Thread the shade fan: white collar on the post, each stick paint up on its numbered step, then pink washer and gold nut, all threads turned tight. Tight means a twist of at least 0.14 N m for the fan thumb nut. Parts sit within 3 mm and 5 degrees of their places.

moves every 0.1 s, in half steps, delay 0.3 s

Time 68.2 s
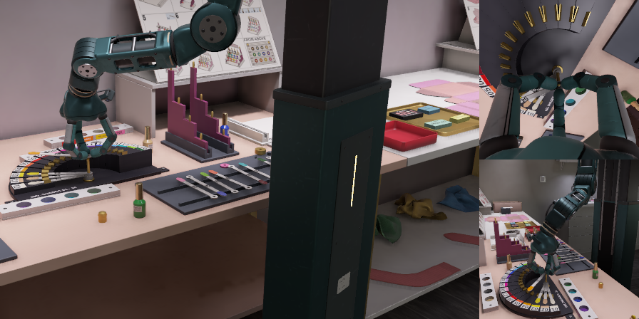C520 R421627601506600500554497416010t500487637i511507637m488507636e490548580

R500534500m504496497
R500522500i496497497m504496497
R500512500t500502499i497498498m503497498
Rt500501499i499499499m501499499
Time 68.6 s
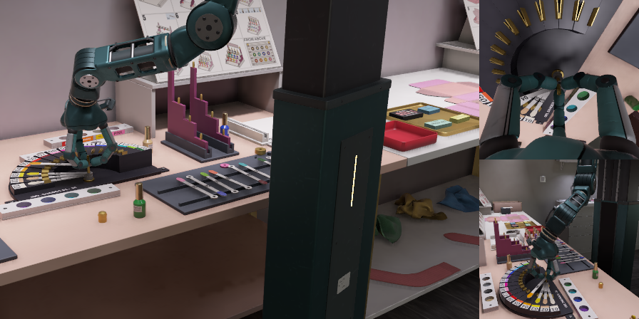C520 R421632601506600500554497416010t500487637i511506636m488507636e488548580

Rt500499500i501500500m499500500
Rt500498500i501501500m499501500
Rt500497500i502501500m498501500
Rt500496500i504502500m496502500
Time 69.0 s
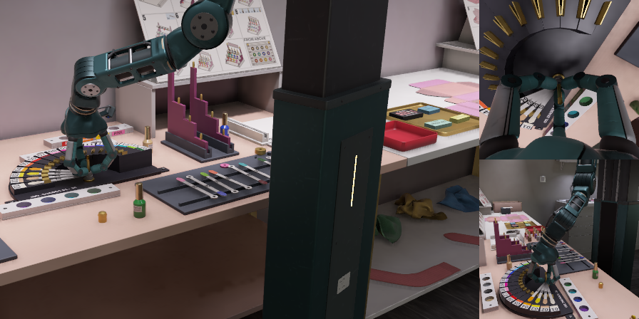C520 R421635601506600500554497416010t500487637i511507636m488507636e486547580

Rt500496500i504502500
hold
hold
hold
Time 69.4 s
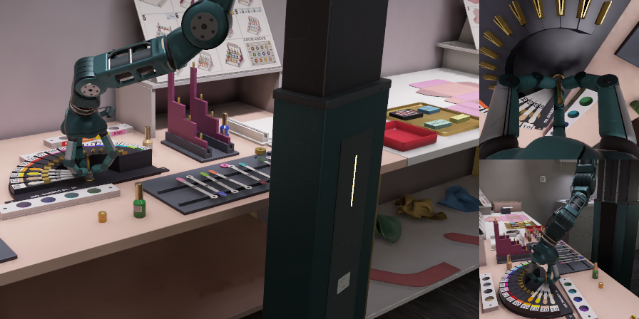C520 R421635601506600500554497416015t500484637i513508636m486508636e486548580

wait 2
R502480501
R502456501
R506438502500502500500
R513432504500506500500
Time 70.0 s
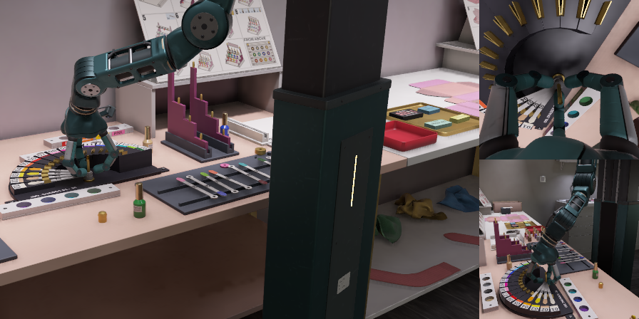C520 R421635601506600500554497416021t500481637i516509636m484509636e486548580

R537448514501518503500
R559468525501530503500
R576490531501538503500
R581504535501540503500
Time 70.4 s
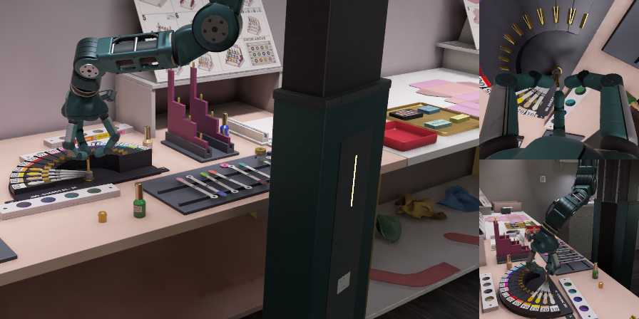C520 R423622601505600500551498414021t500481637i516509636m484509636e495549579

R583516535501540503500
R581522535502540501500
R579526534502540501500
R577530535502540501500
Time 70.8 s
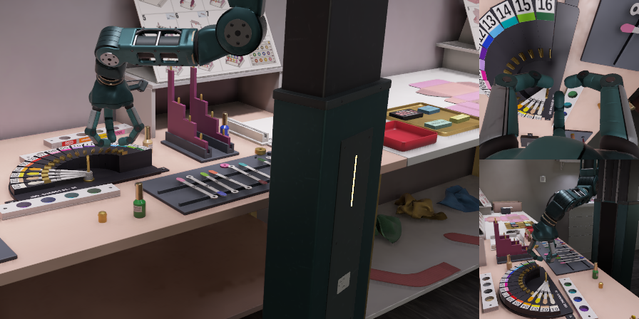C520 R437620607503600500530499405021t500481637i516509636m484509636e504550579

R577534535499540502500
R576534537499540502500
R571530533502536501500
R560526528502532501500
